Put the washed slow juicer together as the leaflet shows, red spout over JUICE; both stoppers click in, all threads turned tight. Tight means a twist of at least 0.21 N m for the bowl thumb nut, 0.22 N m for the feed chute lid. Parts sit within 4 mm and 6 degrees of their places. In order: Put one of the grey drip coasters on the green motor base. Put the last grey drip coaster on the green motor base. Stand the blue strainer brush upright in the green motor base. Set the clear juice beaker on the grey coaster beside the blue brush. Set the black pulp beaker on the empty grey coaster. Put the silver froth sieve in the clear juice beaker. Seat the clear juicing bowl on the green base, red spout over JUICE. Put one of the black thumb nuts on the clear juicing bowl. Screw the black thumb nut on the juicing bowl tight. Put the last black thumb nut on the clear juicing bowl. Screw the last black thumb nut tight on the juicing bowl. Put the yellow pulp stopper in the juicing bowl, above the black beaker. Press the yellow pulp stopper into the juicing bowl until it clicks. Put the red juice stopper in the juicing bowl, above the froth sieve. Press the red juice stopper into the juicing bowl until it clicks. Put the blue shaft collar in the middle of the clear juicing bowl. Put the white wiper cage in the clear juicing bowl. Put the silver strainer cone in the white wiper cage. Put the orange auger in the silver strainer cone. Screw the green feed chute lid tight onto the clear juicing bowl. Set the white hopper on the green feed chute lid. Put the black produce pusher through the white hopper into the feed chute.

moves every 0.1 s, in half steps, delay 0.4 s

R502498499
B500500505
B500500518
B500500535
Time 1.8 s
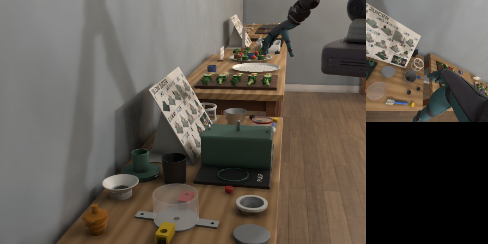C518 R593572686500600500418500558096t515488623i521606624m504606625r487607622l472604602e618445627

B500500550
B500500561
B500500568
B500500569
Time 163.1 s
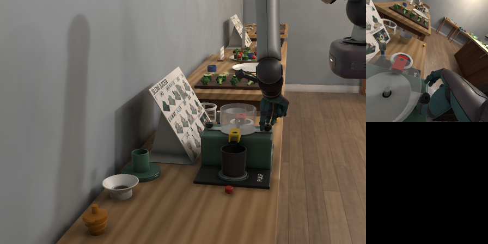C518 R567616595488599507551500586054t517513624i524582625m506582625r490540566l479539560e561481590

R470500505
R468500509e500498506
R473500521t506501501
R477498529t507502501
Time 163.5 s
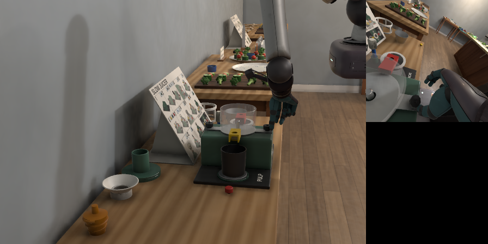C518 R573616597488599507551500586057t514510624i524582625m506582625r490540566l479539560e561480589

R477498523t509505501
R476498509t511508501
R489500476t506509500
R508500452t500503500
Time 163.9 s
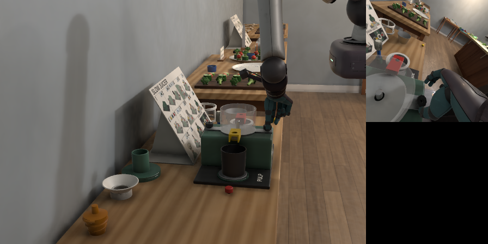C518 R569616598488599507550500586059t509508624i524582625m506582625r490540566l479539560e561480590

R545500461t497499500
R570500488t496498500
R560498514
R527498525
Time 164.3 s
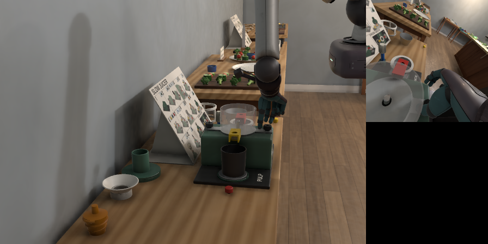C518 R565616600488599507551500586055t519513625i524582625m506582625r490540566l479539560e561480592

R495498516
R476500507t499499500
R470500505
R468500509t504500500
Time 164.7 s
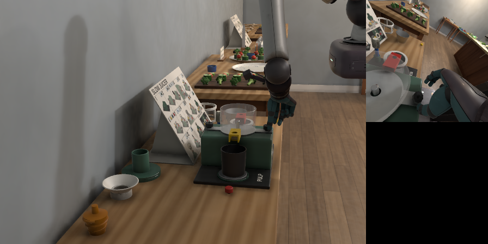C518 R573616596488599507551500586055t516512625i524582625m506582625r490540566l479539560e561481587

R471500519t508498500
R473500527t512498501
R471500523t517498501
R468500509t522500502
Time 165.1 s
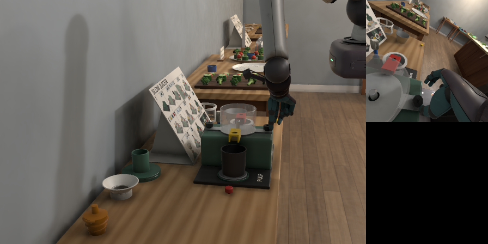C518 R571616597489599507551500586055t509513624i524582625m506582625r490540566l479539560e561480589

R475500481t526503502
R495500460t526507501
R543500463t502504500
R574498486t492501500
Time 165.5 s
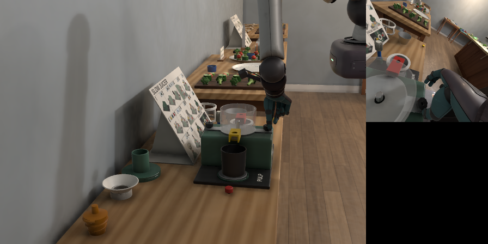C518 R568616599489599506550500587059t500508622i524582625m506582625r490540566l479539560e561480591

R568498506t489500500
R542498511
hold
hold
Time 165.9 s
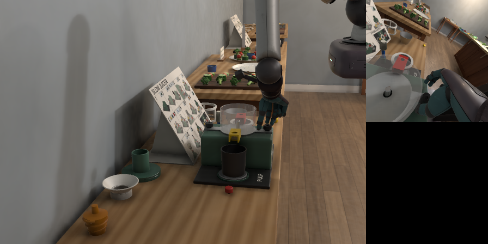C518 R566616595488599507551500586056t526511624i524582625m506582625r490540566l479539560e561481589

hold
hold
hold
R494498510
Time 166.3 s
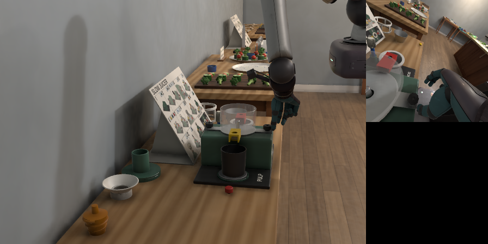C518 R575616596488599507551500586056t515512624i524582625m506582625r490540566l479539560e561481587

R487498516
R478500513
R472500505
R468500503
R468500509t504500501
R473500521t506501501
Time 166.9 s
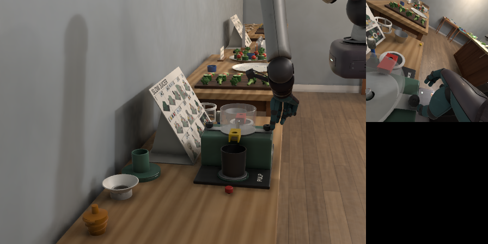C518 R574616597488599507551500586056t514511624i524582625m506582625r490540566l479539560e561480588

R479498529t509502501
R481498521
R480498507t506507500
R489500474t502506500
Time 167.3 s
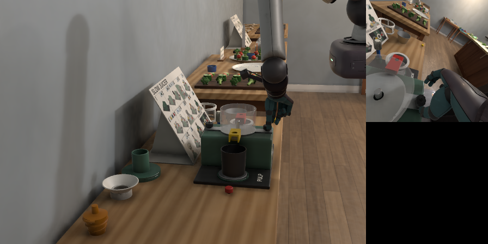C518 R569616598488599507551500586059t511509624i524582625m506582625r490540566l479539560e561480590

R502500450t499502500
R510500452t497499500
hold
hold
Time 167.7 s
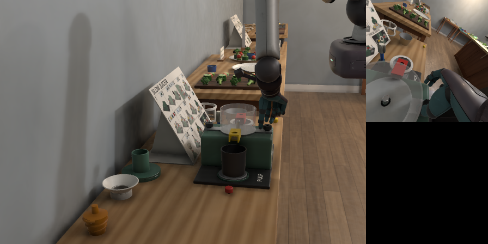C518 R565616600488599507551500586056t518512625i524582625m506582625r490540566l479539560e561480592

hold
hold
R502498500500488498500t500505500i500495500m500495500
R500500500498476496500
